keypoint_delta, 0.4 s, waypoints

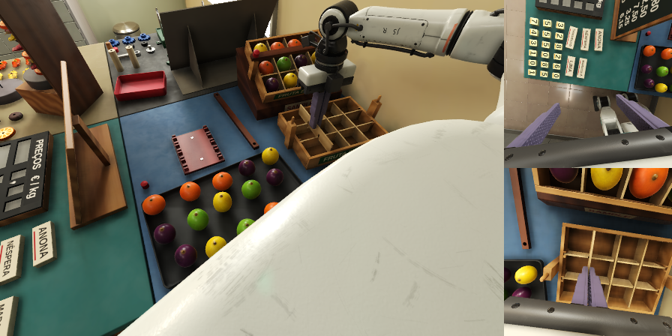R 182 447 513, 2 100 -5, 94 -1 34, 3. L -381 235 -23, 0 100 0, 74 0 67, 128. Base. Head -42 52. Camera 515, 0 79 62, 100 0 0

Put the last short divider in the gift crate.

R500510500504500502496500498 L501501500 B500500500 E501500
